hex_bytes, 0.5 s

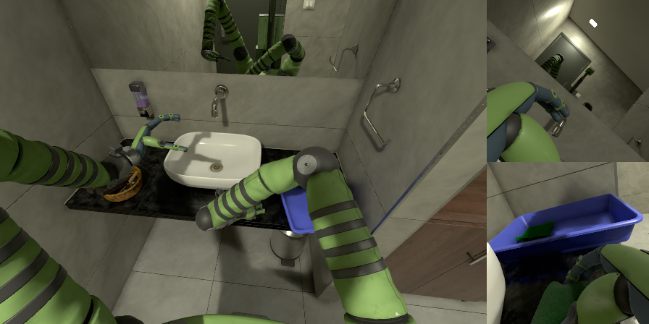R 14 727 519, 8 71 70, 99 -1 -11, 69, tips 16 -2 145, 23 83 144, 7 81 144. L -211 391 569, 92 12 38, 34 29 -90, 118, tips 15 27 141, 23 -110 144, 6 -110 144. Camera 1546, 0 68 74, 100 0 0

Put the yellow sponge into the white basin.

76D6717648018007FF8AB8008008008008008008008008008028027FB8027FF800000800800800800800800800800800
